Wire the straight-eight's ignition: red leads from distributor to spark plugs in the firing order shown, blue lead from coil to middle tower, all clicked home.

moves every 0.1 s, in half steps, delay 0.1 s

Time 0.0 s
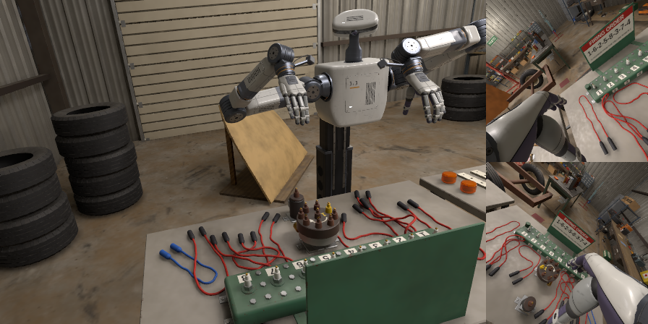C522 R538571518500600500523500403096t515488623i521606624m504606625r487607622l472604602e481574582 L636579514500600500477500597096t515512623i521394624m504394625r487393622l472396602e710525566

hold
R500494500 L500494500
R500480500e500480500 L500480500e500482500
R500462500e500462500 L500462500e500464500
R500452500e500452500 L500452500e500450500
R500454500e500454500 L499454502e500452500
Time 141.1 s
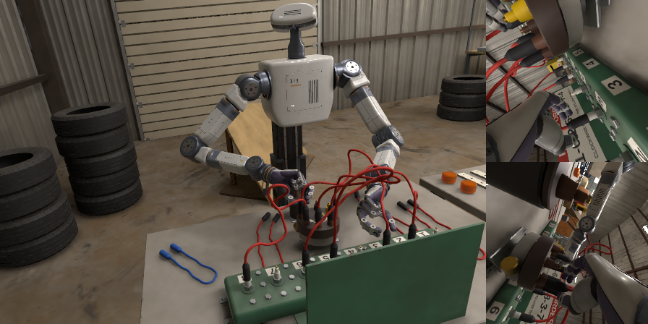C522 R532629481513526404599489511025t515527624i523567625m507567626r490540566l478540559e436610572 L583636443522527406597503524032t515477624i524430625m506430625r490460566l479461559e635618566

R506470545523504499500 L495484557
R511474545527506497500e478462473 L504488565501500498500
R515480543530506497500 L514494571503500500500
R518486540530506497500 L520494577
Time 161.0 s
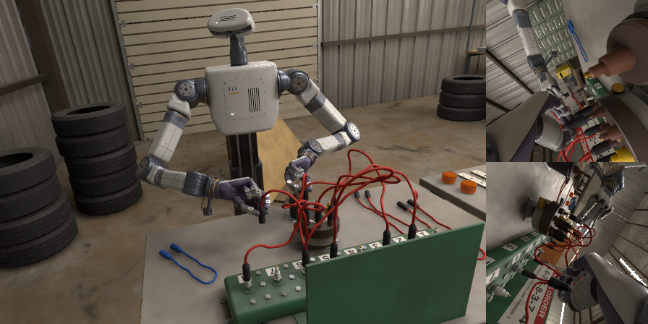C522 R500617447552520417585495552013t515532624i524560625m506560625r490543556l478541551e401616533 L536624487522524405597506524013t515469624i523442625m506441624r489457556l478458551e603619599

R528524423498530499500 L501510498
R531526413500534497500t502520493i498488496m500491496 L501508498500498503500
R532528416500534497500t503523492i497487496m499490495e563496468 L500508500
R525532426498530499500t504525490i497486495m499489494 L500506500
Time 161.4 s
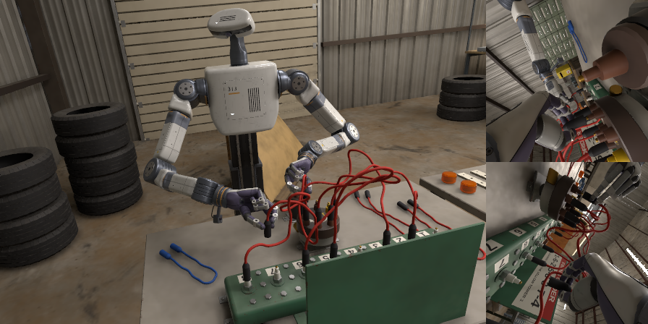C522 R503621433537519409593494537013t515532624i524559625m506560625r490543556l478541551e410617529 L536626487522524405597508524013t515469624i523442625m506441624r489457556l478458551e602620600

R518538444498522499500t503526490m499488495 L502508501
R509546468 L501508498
R503546487500506500500t503525491m500489496 L501508498
R500542497t503519494i498490497m500492497 L500506500
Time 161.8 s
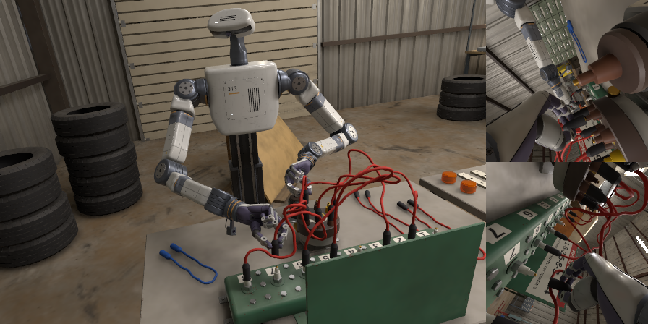C522 R507629421523518404597493523013t514532624i524559625m506560625r490543556l478541551e422618526 L537628487523524406597508525013t515469624i523442625m506441624r489457556l478458551e601621601

R500532500 L500506500
R500526500m499491496 L500504500
R500520500t503520493i498489496 L501504498
R501516498 L501504498
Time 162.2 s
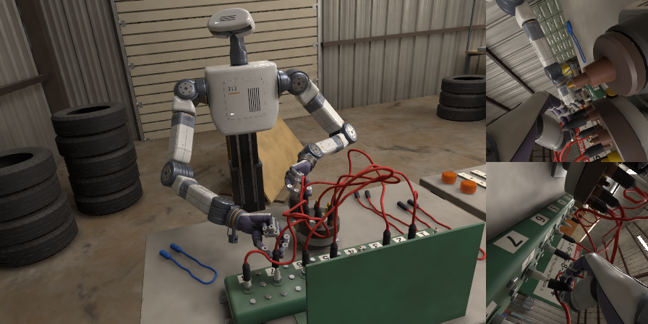C522 R506635421523518404597494522013t513532624i524559626m506560625r490543556l478541551e426621528 L536628487522524406597508525013t515469624i523442625m506441624r489457556l478458551e601621602

R501512498 L501506498
Rt504523493i498488496m500489496 Lt503481494i498511496
R498508499t505525491i498487495m500488495 Lt504479493i498513495m500508497
Rt505528489i497486494m499487494 Lt504476492i498514495m500509497
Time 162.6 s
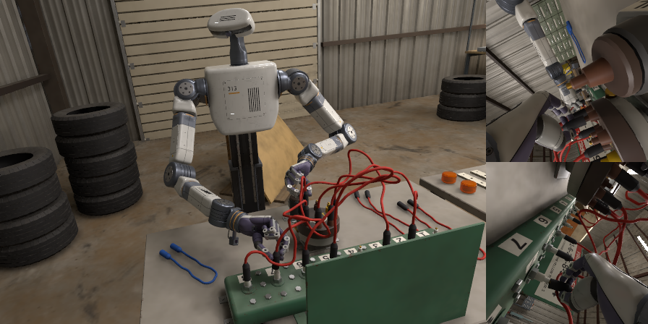C522 R507636422523517404597494522013t512532624i524558626m506561626r490543556l478541551e427621529 L536629487522524405597508525013t514469624i523442625m506441624r489457556l478458551e600621602

Ri497486495 Lt505475491m500510496
hold
R500502497 Li498515494
R500494497
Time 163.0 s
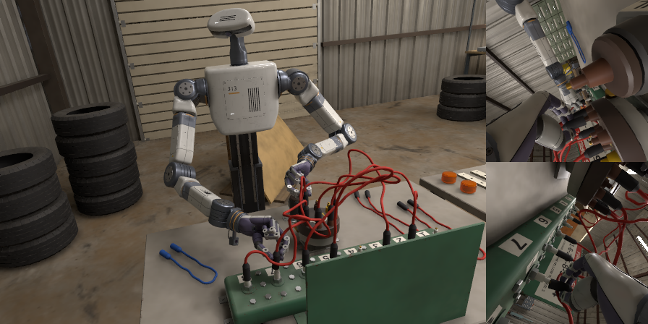C522 R507636422523518404597493522012t512532624i524558626m505561625r490543556l478541551e427622529 L536629487522524405597508525012t514468624i523442625m506441625r489457556l478458551e600621602

R498486496
R498480496t505524491i498487495m500488495
R500482497t504520493i498489496m501490496
hold
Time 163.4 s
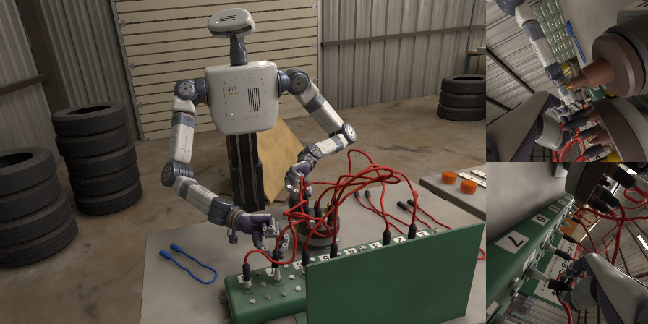C522 R506634421522518404597494522012t512532624i524558626m505561625r490543556l478541551e425620527 L536629487522524405597508525012t514469624i524442625m507441625r489457556l478458551e600621602

hold
hold
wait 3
R503500500
hold
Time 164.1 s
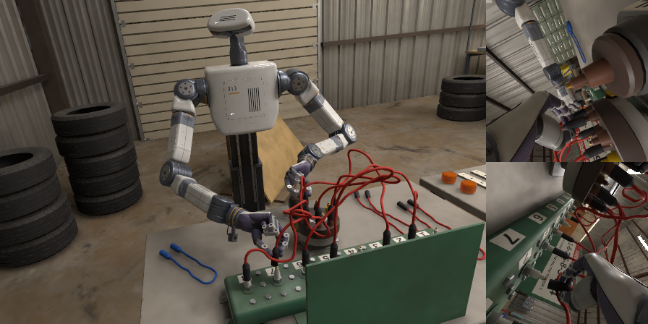C522 R506633421522518404597494522013t513532624i524558626m507561626r490543556l478541551e424620527 L536629487522524405597508525012t514469624i524442625m507441625r489457556l478458551e600621602

Lt506476491
hold
hold
R501502496502500494500
R501502496504502490500
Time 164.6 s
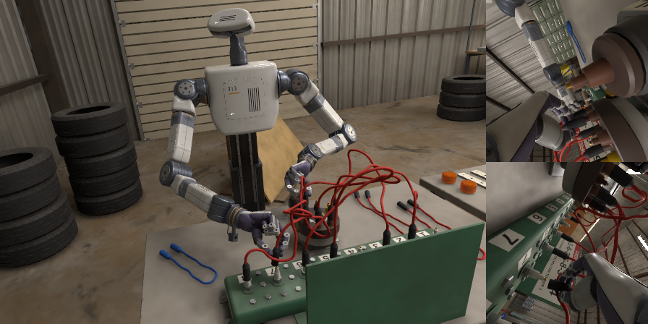C522 R507632421523518404597494522013t513532624i524558626m507561626r490543556l478541551e424619527 L536629487522524405597508525012t515469624i524442625m507441624r489457556l478458551e600621602

R501504496506504481500
R500506497507506477500
R501510498507504480500
R501512498503502487500
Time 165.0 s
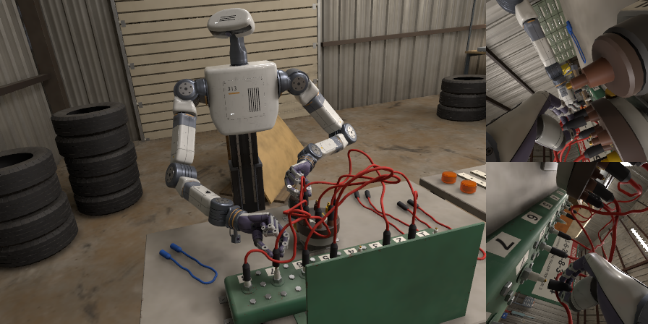C522 R507633421523519404597483519013t513532624i524558626m507561626r490543556l478541551e429623530 L536629487522524405597508525012t515469624i524442625m507441624r489457556l478458551e600621602

R501514498502502494500
R500516500 Lt507475491i496516494
R501516498
R501514498t505522493i498489496m499489495
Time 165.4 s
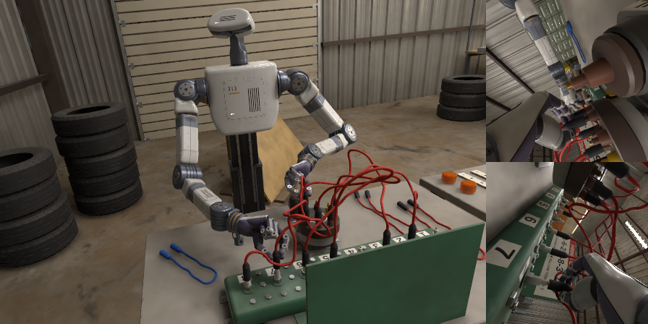C522 R507635421522519404596477518013t512532624i524558626m507561626r490543556l478541551e433625533 L536629487522524405597508525012t515469624i524442625m507441624r489457556l478458551e600621602

Rt505524491i497488495m499488494
R500506497t506527490i497487495m498486494
R500504497t506528490i497486495
hold
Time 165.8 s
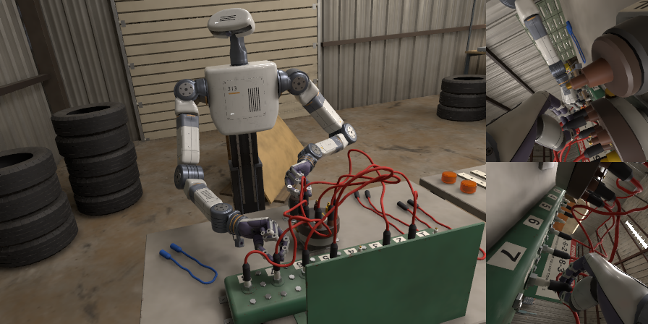C522 R507637421522519404596477518012t511532624i524558626m507561626r490543556l478541551e434625533 L537629487522524405597508525012t515469624i522442626m506441624r489457556l478458551e600621602

Rt506528489
Rt507530488i497484494m500484493 Lt507472489i498516493
R500506497t509543477i495478489m499478488 L503506497t508460479i497523488m499516491
R498508496t510546474i494476488m499476486 L503508497t509457476i497525487m499518490
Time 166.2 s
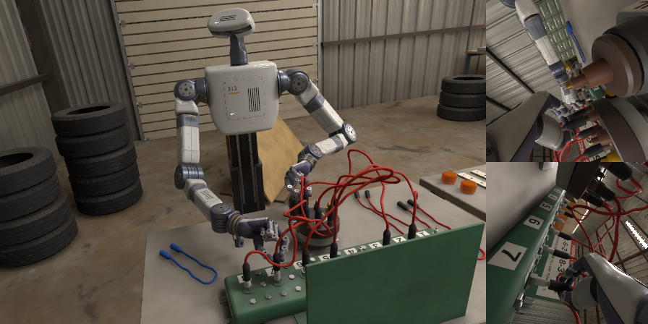C522 R507637421522519404596477518012t511533624i524558626m506561626r490543556l478541551e434625533 L536629487522524405597508525012t515469624i522442626m506441624r489457556l478458551e600621602

R497516495m497475486 L504514495503500500500t509455475i496526487m498520490
R495522493 L505520494m499520490
R492528493503502503500 L505524494504500501500
R491532492 L507526492506498500500
